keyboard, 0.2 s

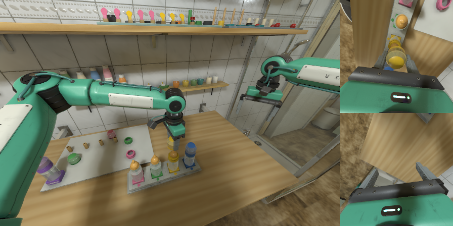R 376 291 427, 0 100 0, -87 0 49, 110. L 13 386 347, -1 100 0, -39 -1 92, 53. Base. Camera 1459, 0 55 83, 100 0 0

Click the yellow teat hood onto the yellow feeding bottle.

L> d3 f26 s5 q4 x11
